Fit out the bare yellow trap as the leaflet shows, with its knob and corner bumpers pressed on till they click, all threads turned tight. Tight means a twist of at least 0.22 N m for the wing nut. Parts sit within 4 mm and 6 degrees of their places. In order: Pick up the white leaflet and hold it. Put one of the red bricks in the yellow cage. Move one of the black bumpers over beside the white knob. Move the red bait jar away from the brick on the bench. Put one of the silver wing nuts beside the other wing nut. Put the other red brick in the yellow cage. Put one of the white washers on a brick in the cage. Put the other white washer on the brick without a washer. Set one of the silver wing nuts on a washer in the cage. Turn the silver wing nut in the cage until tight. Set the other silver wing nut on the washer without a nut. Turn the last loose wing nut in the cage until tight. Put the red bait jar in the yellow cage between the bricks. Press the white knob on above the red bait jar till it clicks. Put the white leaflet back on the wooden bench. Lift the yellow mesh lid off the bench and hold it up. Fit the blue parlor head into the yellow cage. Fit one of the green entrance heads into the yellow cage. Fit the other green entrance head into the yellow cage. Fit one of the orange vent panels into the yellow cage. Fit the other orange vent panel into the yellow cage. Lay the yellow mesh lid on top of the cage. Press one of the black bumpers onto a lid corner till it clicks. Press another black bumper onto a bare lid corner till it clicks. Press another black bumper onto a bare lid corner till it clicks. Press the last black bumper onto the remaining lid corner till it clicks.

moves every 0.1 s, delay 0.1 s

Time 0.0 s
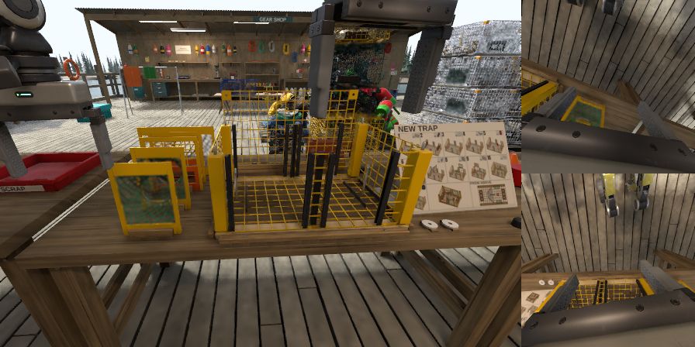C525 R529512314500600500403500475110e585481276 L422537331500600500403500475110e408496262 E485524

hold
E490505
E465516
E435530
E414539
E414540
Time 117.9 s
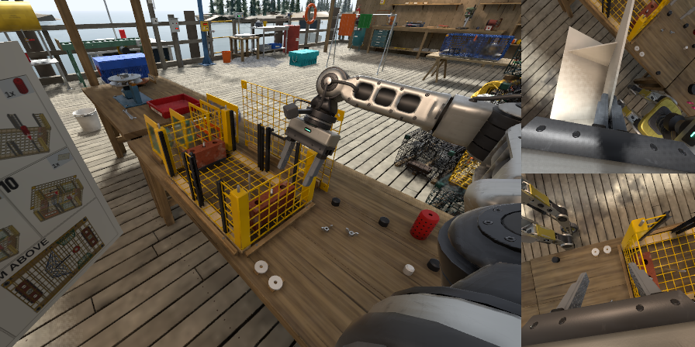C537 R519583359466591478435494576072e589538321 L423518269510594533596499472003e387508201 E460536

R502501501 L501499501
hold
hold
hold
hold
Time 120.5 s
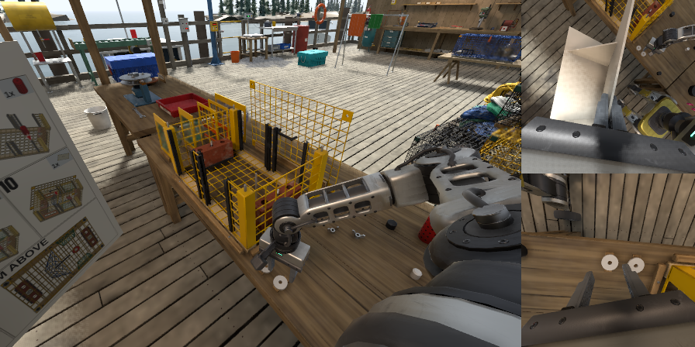C537 R513643331500600500415500553051e578557325 L423518269510594533596499472003e386508201 E460536

R501522504
R500527504500501500500
R500526503
R500523501
R500518501
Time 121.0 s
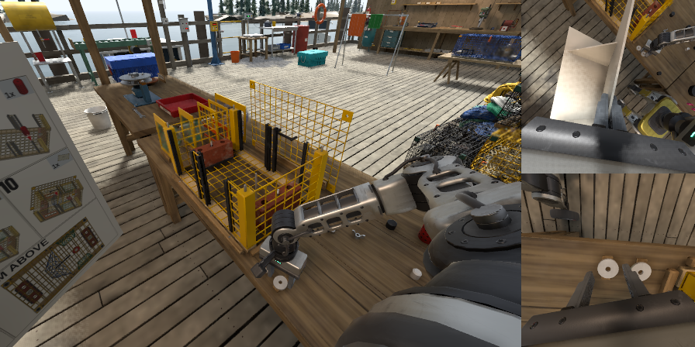C537 R513656333500600500416500554051e574563325 L423518269510594533596500472003e386508201 E460536

R501511500
hold
hold
R499499500500500500496
hold
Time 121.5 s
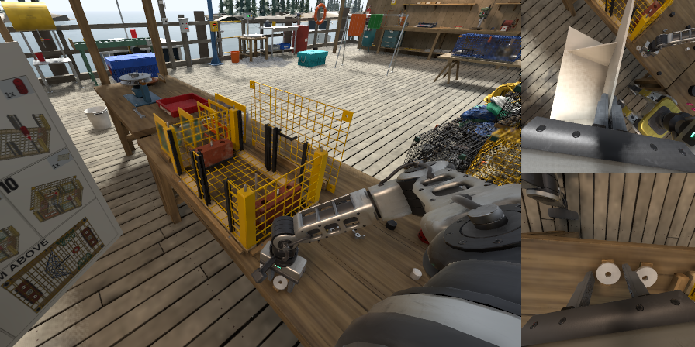C537 R513659333500600500416500554051e573564325 L423518269510594533596500472003e386508201 E460536

R500500500500500500496
hold
R500500500500500500496
hold
R500500500500500500496
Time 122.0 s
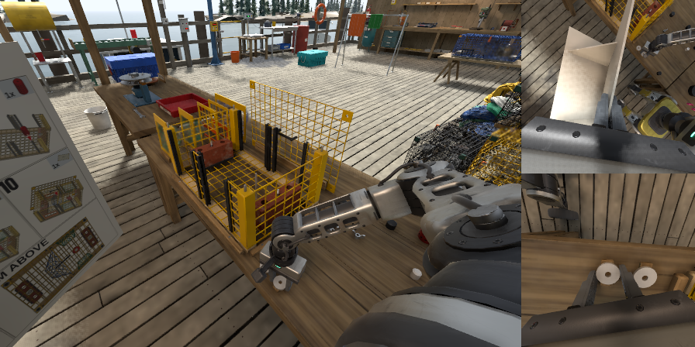C537 R513659333500600500416500554039e573564325 L423518269510594533596499472003e386508201 E460536

hold
R500500500500500500496
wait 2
R499488500
R495476501500498500500
R479472505500494500500
R462474509500491500500
R449475512500488500500
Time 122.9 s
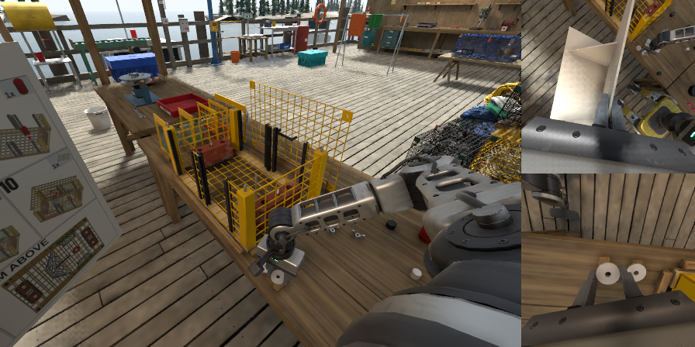C537 R509651334500600500413500550038e573562326 L423518269510594533596500472003e386508201 E460536

R446477513500487500500
R448479512500487500500
R454482510500488500500
R465486508500491500500
R476490506500494500500
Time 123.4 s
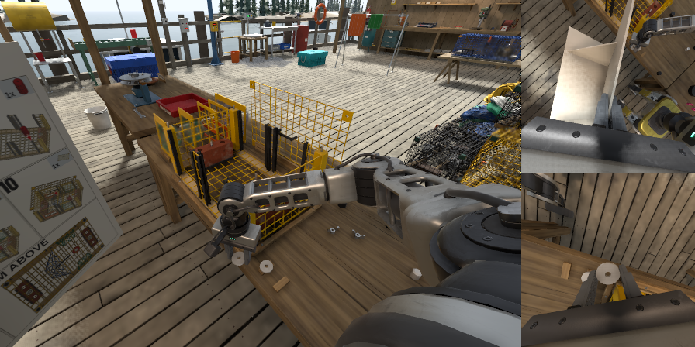C537 R482639340500600500404500529038e552565332 L423518269510594533596500472003e386508201 E460536

R488495503
hold
R500500500
hold
hold
B504500500
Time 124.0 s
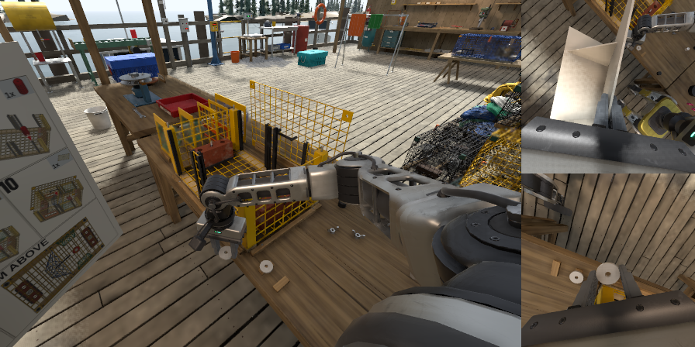C537 R476636342500600500403501524038e545565333 L423518269510594533596500472003e386508201 E460536

B511500500
B520500500
R499501501500500500500 B528500500
B536500499
B543500499
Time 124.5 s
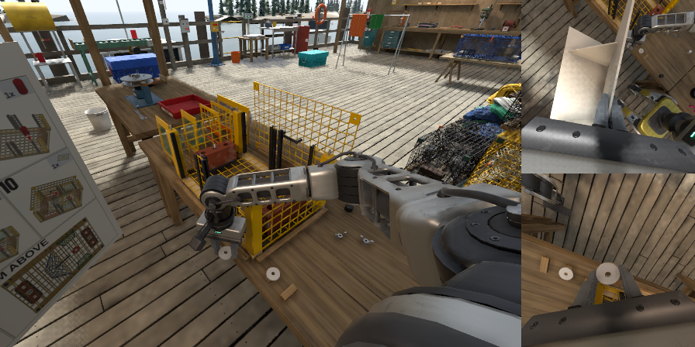C537 R476636342500600500403500524038e547565331 L423518269510594533596500472003e387508200 E460536

B549500499
B554500500
B559500500
B564500499
B567500499
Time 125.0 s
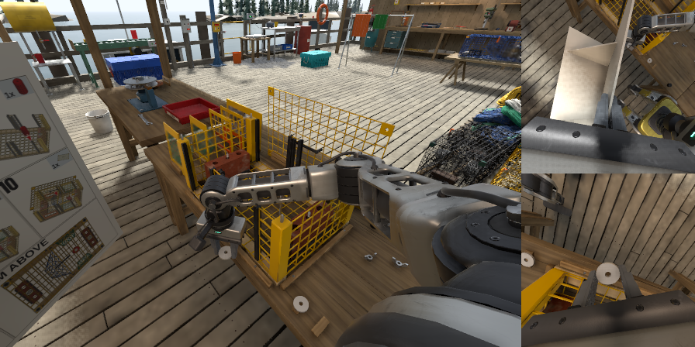C537 R476636342500600500403500524038e548565330 L423518269510594533596500472003e388508199 E460536

B569500499
B571500500
B571500499
B570500499
B569500499
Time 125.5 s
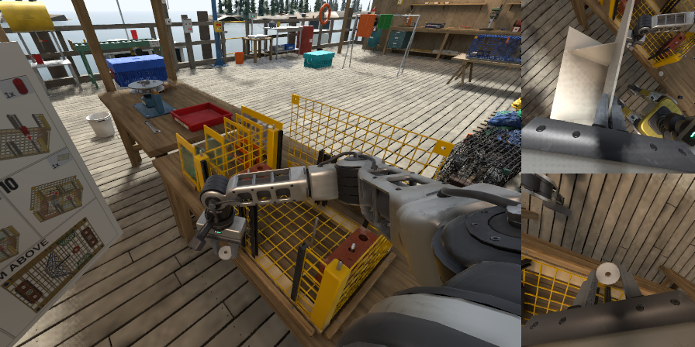C537 R476636342500600500403500524038e548565330 L423518269510594533596499472003e389508198 E460536

B567500500
B563500500
B558500499
B553500499
B548500500
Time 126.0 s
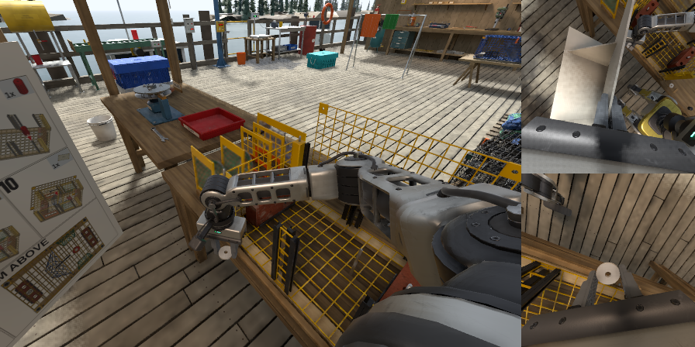C537 R476636342500600500403500524038e546565333 L423518269510594533596499472003e386508201 E460536

B542500500
B534500499
B527500499
B519500500
B511500500
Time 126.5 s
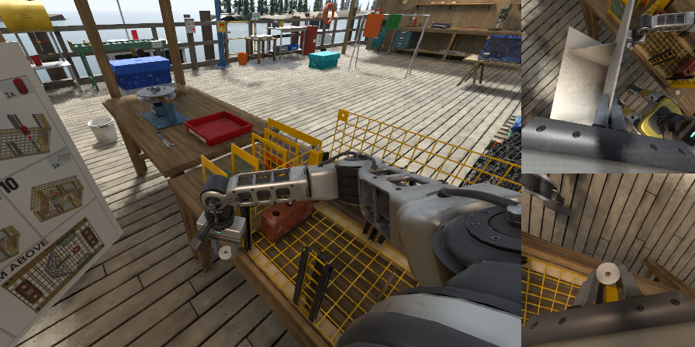C537 R476636342500600500403500524038e546565332 L423518269510594533596499472003e387508200 E460536

hold
hold
hold
hold
hold
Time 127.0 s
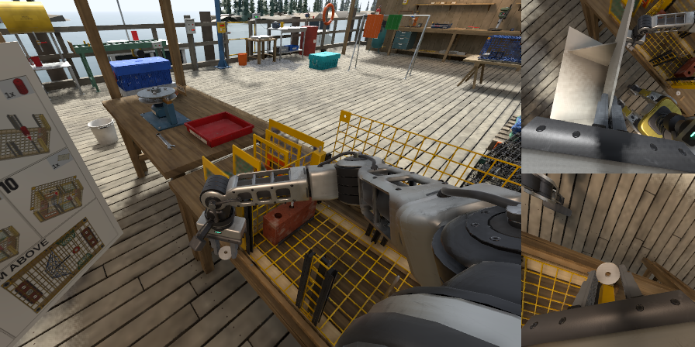C537 R476636342500600500403500524038e545565333 L423518269510594533596500472003e386508201 E460536

R501486501500501500500
R503471501500502500500
R505455502500504500500
R508445503500507500500
R512439504500511500500
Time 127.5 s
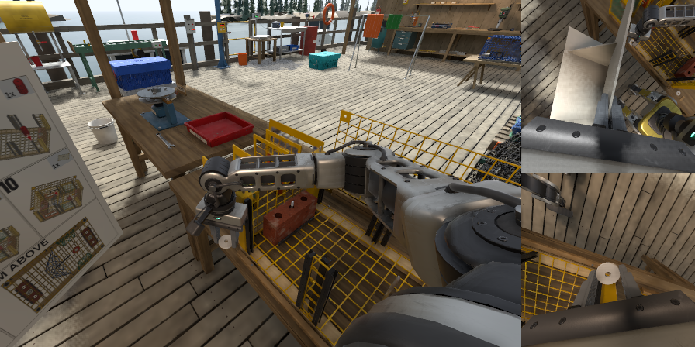C537 R478618343500600500405500530038e550558335 L423518269510594533596499472003e386508201 E460536

R518439505500515500500
R528445507499523499500
R536455510499531499500
R543474514500539500500
R547492519500545500500
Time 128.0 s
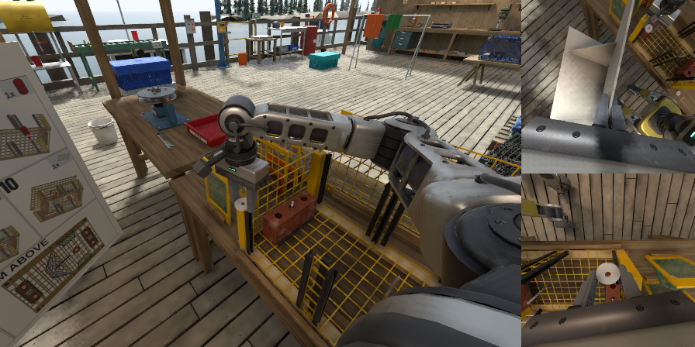C537 R494592347500600500430500572038e564547334 L423518269510594533596499472003e386508201 E460536

R546506528500548500500
R541514536500548500500
R536524542500545500500
R533531545500541499500
R530533544500537499500
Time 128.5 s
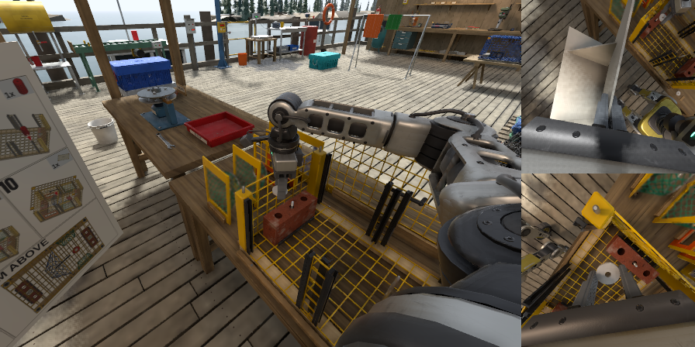C537 R516601367500600499509501600038e577546329 L423518269510594533596500472003e386508201 E460536

R526530540501534500500
R520523531501526500500
R514516521501517500500
R506509511501509500500
R502503503
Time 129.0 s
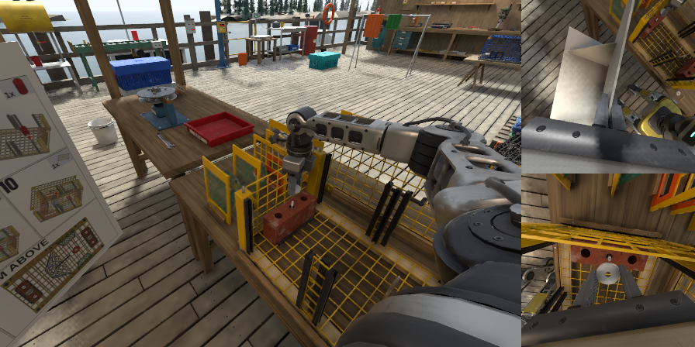C537 R525612381500600500549500587038e575549329 L423518269510594533596500472003e386508201 E460536

hold
hold
hold
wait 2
R499513501
R498525501
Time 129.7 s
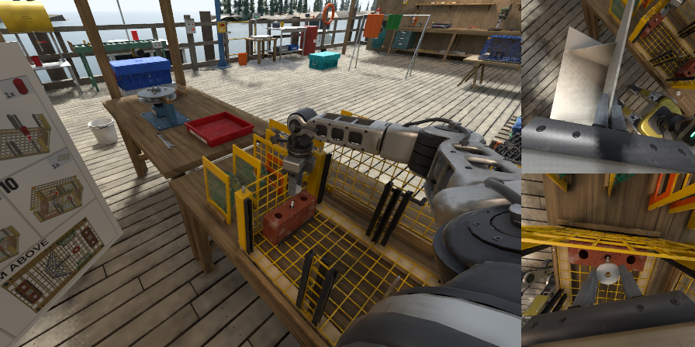C537 R525613382500600500549500587038e575549330 L423518269510594533596500472003e386508201 E460536

R498529500
R499524500500499499500
R500514500
R500505500500500500500
hold
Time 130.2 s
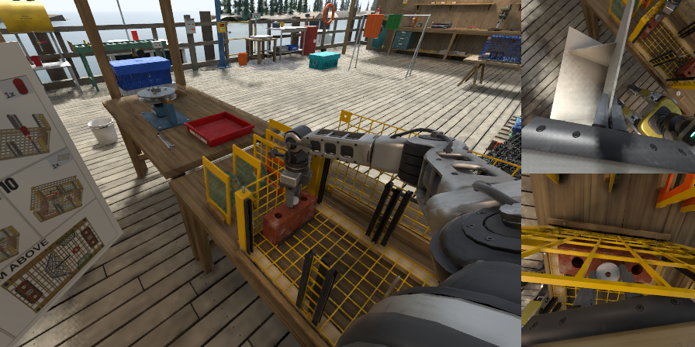C537 R525625382501600500548500587038e572553330 L423518269510594533596499472003e386508201 E460536

hold
hold
R500502500
R500504500
R500506500
R500506500
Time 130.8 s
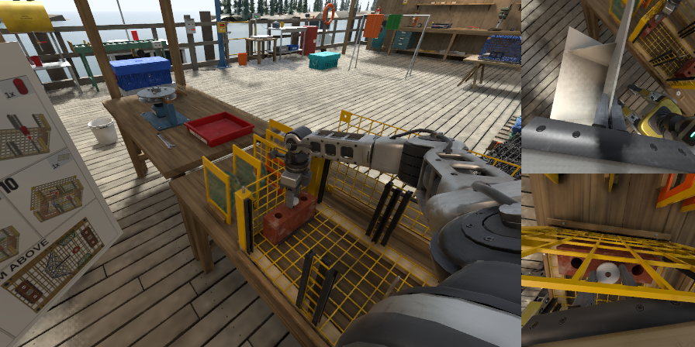C537 R525626382501600500549500587038e571554330 L423518269510594533596500472003e386508201 E460536

R500506500
R500505500
R500505500
R500505500500500500512
R500504500
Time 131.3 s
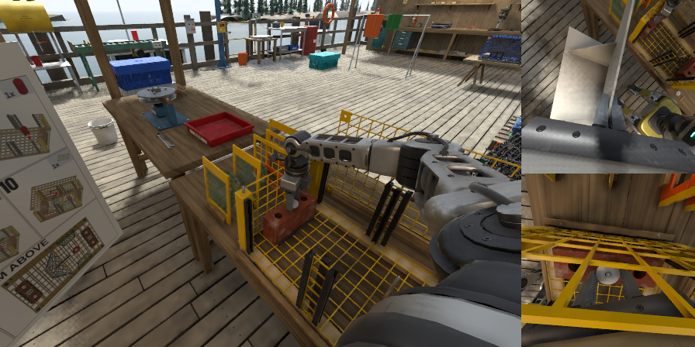C537 R525629382501600499549500587038e571555330 L423518269510594533596500472003e386508201 E460536

hold
hold
hold
hold
R500487500
R500472498
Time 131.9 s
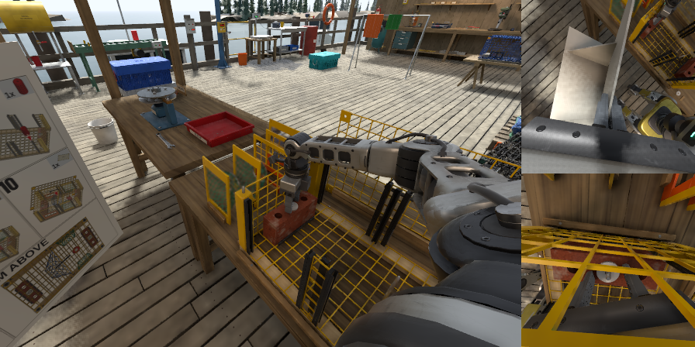C537 R525628382501600499549500587050e571555330 L423518269510594533596499472003e386508201 E460536

R501458491
R503451482
R504447475
R504446470
R503448470
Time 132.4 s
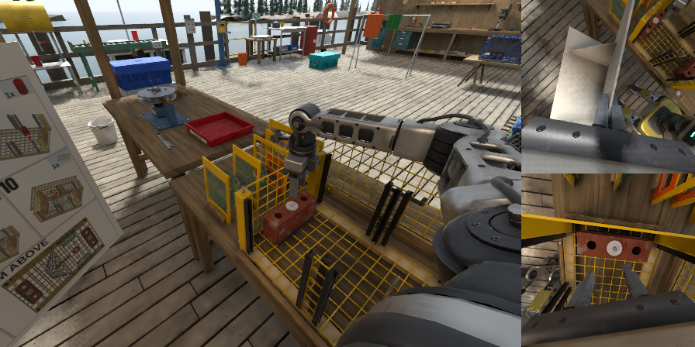C537 R526602372500600500549500587050e582544326 L423518269510594533596499472003e386508201 E460536

R503453473
R503464479
R502475485
R501488492
R500496498
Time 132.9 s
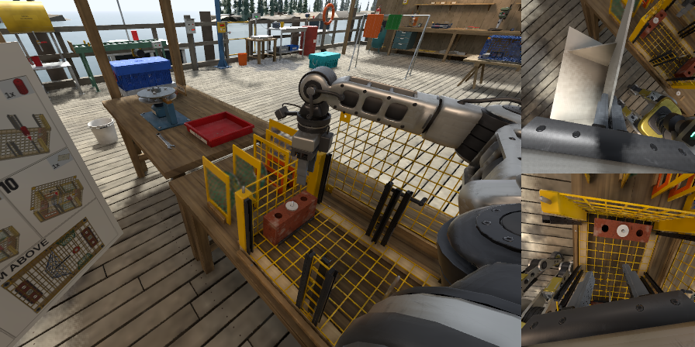C537 R527585362501600500549500587050e587539323 L423518269510594533596499472003e386508201 E460536

hold
hold
B499500500
B495500500
B487500500
